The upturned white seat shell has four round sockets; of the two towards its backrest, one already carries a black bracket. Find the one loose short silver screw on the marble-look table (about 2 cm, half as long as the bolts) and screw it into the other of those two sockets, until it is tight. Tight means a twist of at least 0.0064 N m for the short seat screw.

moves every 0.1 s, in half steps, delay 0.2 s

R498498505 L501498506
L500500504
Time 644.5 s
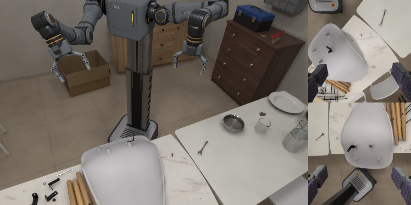C542 R424628430542588479413533463106e411619511 L544624444500600500594500465106e583575516

L500508500498506501500
L500520491496514500500
R499498503 L502538481491526500500
L503556470488536499500
L504574462486548498500
L505590455482558495500
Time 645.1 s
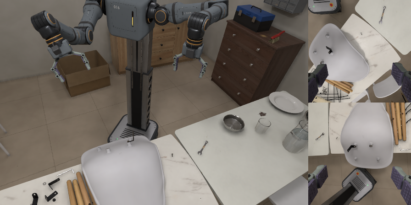C542 R424628430542588479413533463106e411619511 L544629441500600497590499456106e583580514

L503606452479570493500
Re501496497 L502618453475578490500e506580488
L499628456472586487500e504596494
L497636461469594482500e504606500
L496640469467598478500e503606510
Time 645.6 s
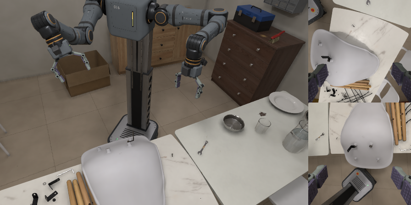C542 R424628429542588479413533463106e411619511 L545651430499599484558488419106e584594511

L496640478466602472500e499608521
L498636486466602467500
L501630493466600461500
L505622502467596456500
L506614513468594451500
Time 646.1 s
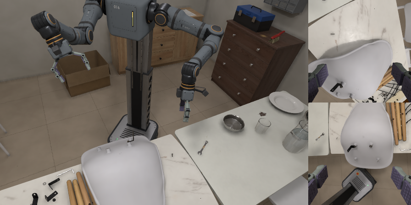C542 R424628430542588479413533463106e411619511 L545679423498594466492465406106e584612514

L504606522470590448500
L501598530473584449500
L498588537477578449500
L495578540480572450500
L491568542482564453500
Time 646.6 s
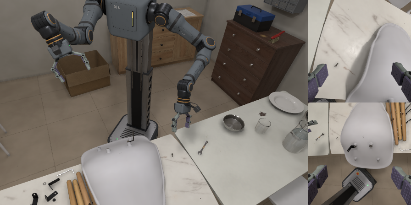C542 R424628430542588479413533463106e411619511 L546705425499585447424465446106e581632526

L491556540485554460500
L491546537488544466500
L492534530491534473500
L493522523493524481500
L496512515497514490500
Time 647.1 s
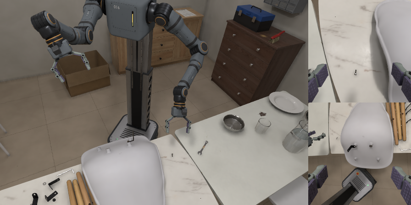C542 R424628430542588479413533463106e411619511 L544721433499578437400494494106e575645539

hold
hold
hold
L499496503
hold
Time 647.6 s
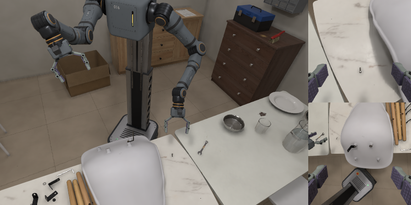C542 R424628430542588479413533463106e411619511 L544723436498577436400500502106e574646540

hold
hold
L498494505
hold
L498494505
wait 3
L499498503
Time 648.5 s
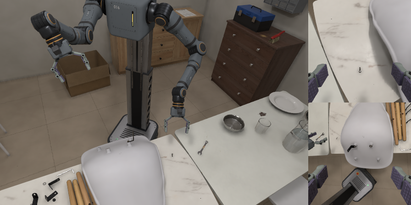C542 R424628430542588479413533463106e411619511 L544723436498577436400500502106e575645540

R498506505e499506498 L499504503e497512499
R498518505e499518498 L499516503e497524499
R500534504e499534498 L499532503e497538499
R499548503e500544500 L499546503e494554501
R499560503e501554502 L499560503e487564504
R499558503e501554502 L499558503e488564503
R498552505e500550500 L499552503e494558501
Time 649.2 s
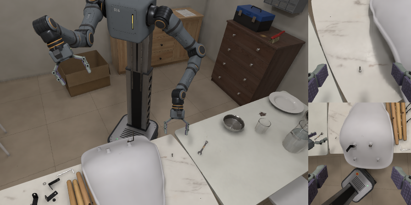C542 R424633430542588479413533463106e411624511 L544728436498577436400500502106e574651540

R498548505e499548498 L500546504e497554499
R498546505e499546498 L500544504e499550498
R500546504e499546498 L500546504e497552499
R499546503e499546498 L499546503e497552499
R499546503e499546498 L499546503e497554499
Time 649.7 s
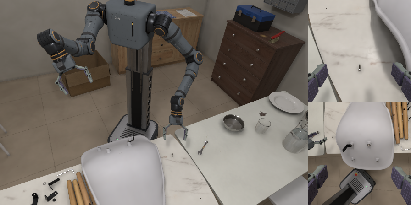C542 R424646430542588479413533463106e411636511 L543740436498577436400500502106e573663541

R499546503e499546498 L499544503e499552498
R498548505e499548498 L499548503e497554499
R498550505e499548498 L499548503e497554499
R498548505e499548498 L499548503e497554499
R499542503e499544498 L499540503e503548496
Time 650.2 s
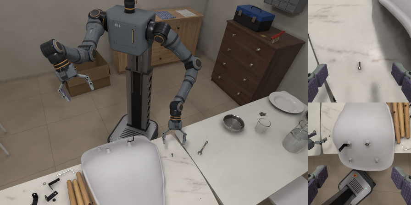C542 R424656430542588479413533463106e411647511 L543751436498577436400500502106e574674541

R499532503e496536497 L499530503e509538496
R499518503 L499516503e506524495
hold
hold
hold
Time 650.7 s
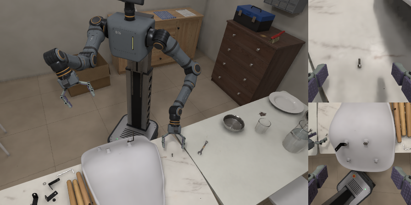C542 R424665430542588479413533463106e411656511 L543760436498577436400500502106e575683540

L500504500499500498472
L500510496499500498460
L501514493497500499460
L499516494498500501460
L500516496498500501460
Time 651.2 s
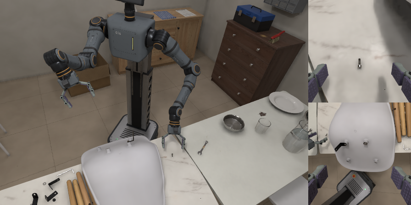C542 R424665430542588479413533463106e411657511 L544761435499577436400500502105e574684540

L499516498500500500460
L500516500500498500460
L500514500500500500466
L500510500
L499506503
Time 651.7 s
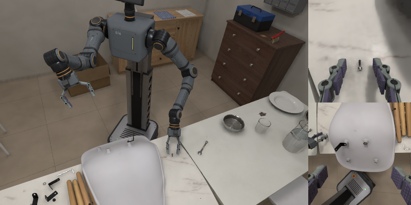C542 R424665430542588479413533463106e411657511 L544765434499576436400500502041e570688541

hold
L500500504
hold
hold
hold
L499500503500498500500
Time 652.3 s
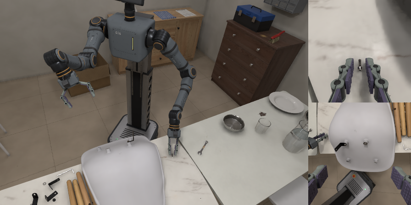C542 R424665430542588479413533463106e411657511 L544767434498576436400500502022e568690541

L498502501
L498504501
L498504501
L499504503
L499498503
hold
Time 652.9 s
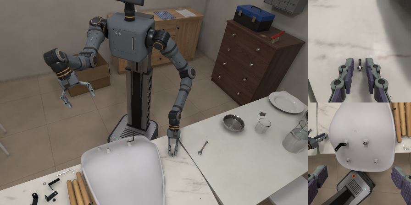C542 R424665430542588479413533463106e411657511 L544768434499576435400500502022e567691541

hold
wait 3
L499498503500500500490
L499498503500500500490
L499498503500500500490
hold
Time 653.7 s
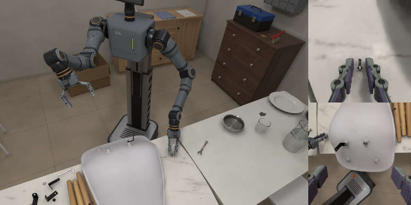C542 R424665430542588479413533463106e411657511 L544768434499576436400500502022e567690541

L499496503500500500492
hold
hold
hold
L498496501500500500497
hold
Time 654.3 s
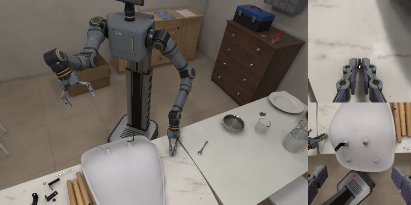C542 R424665430542588479413533463106e411657511 L544768434499577436400500502009e568690541

L501492502
L501482502
L499470503
L499460503
L497460504
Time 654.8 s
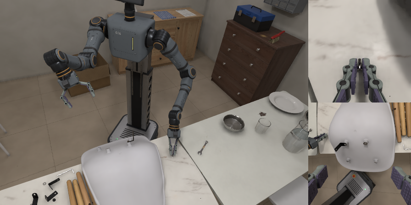C542 R424665430542588479413533463106e411657511 L544766434499577436400500502009e569689541

L499470503
hold
hold
hold
hold
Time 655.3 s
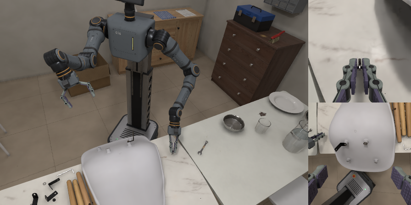C542 R424665430542588479413533463106e411657511 L544761434499577436400500502009e573685540

L496494502500498500500
L484478503503492507500
L467458505507486514500
L448438507511480523500
L438426510516476528500
L432420511517474530500
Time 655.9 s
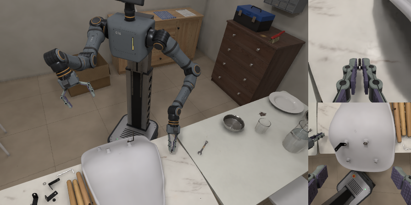C542 R424665430542588479413533463106e411657511 L539755434498579438400493494009e575682538

L431418509517472532500
L431416509516472532500
L431416509516472532500
L429416510516472532500
L429416510516472532500
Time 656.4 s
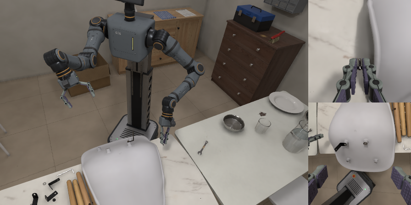C542 R424665430542588479413533463106e411657511 L526740435491584446407474474009e578677532

L429416510516472532500
L431416509517472532500
L431416509517472532500
L431416509516474532500
L429416510516474532500
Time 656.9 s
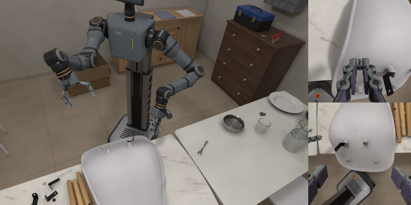C542 R424665430542588479413533463106e411657511 L509720437480587454426456449009e575678523

L429418510516472532500
L426420507516472532500
L421426503515472531500
L409450491513478527500
L396478477510482520500
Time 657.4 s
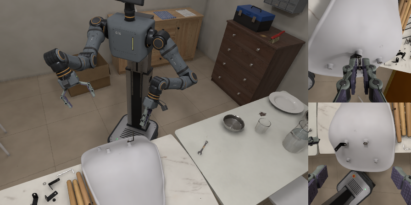C542 R424665430542588479413533463106e411657511 L495704438469586458448448432009e565686517

L386510466506490513500
L383534461
L388552461
L395564462
L405578468
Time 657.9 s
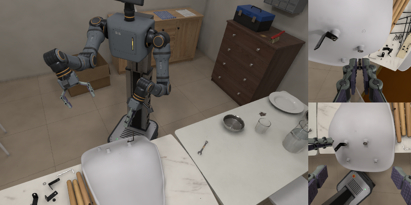C542 R424665429542588479413533463106e411657511 L470705429463584461462447424009e518703513

L416590474
L432596484
L447594492
L463580498
L476560501
